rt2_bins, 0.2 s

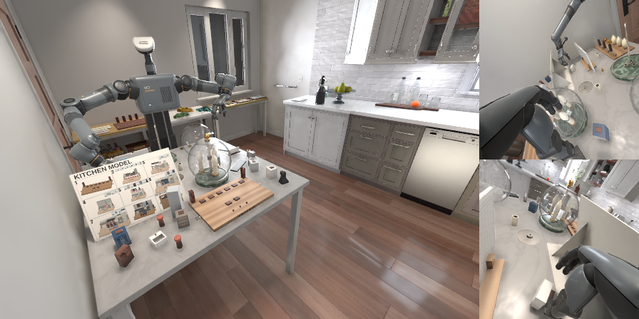R 534 -375 986, -14 9 -99, 54 84 0, 64, tips 16 6 124, 27 86 125, 6 87 125, -13 41 66. L 512 252 1201, 2 0 -100, -31 95 -1, 66, tips 16 -6 124, 27 -88 125, 6 -88 125, -13 -40 67. Base. Camera 1633 -355 1524, -74 49 -45, 57 82 -5

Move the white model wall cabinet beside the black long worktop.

0 128 127 123 128 128 128 85 128 128 128 128 128 128 128 128 128 128 128 128 128 128 128 128 128 128 79 128 128 128 128 128 128 128 128 128 128 128 128 128 128 128
